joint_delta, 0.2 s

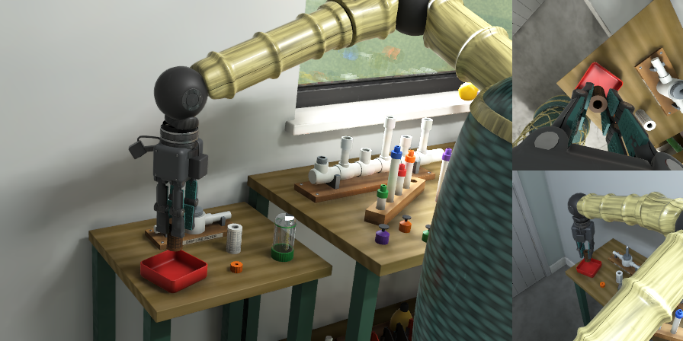R joints 111 14 69 103 -73 -71 -126, 654 136 113, 0 0 -100, 46 -89 0, 25. Torso joints 403. Camera -259 755 646, 70 -61 -36, -63 -77 7

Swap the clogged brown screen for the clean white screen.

R496498495500495506501496
